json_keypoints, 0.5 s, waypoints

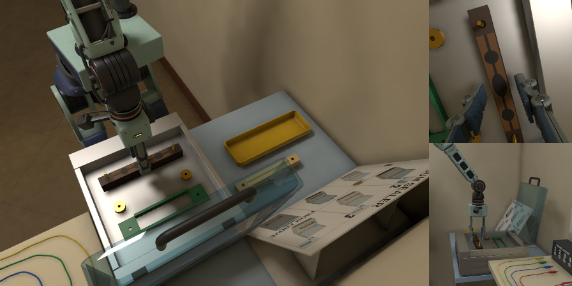R 398 -108 153, -1 0 -100, -99 15 1, 44. Base. Camera 820 -252 805, -43 39 -81, 63 77 4
{"arm": {"points": [399.3, -108.6, 272.6, 429.7, -112.9, 152.3, 366.4, -103.4, 153.0]}, "base": [0.0, 0.0, 0.000]}

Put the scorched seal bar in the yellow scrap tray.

{"arm": {"points": [399.2, -107.9, 252.1, 408.4, -109.5, 132.1, 388.6, -106.5, 132.2]}, "base": [-0.1, -0.1, 0.000]}
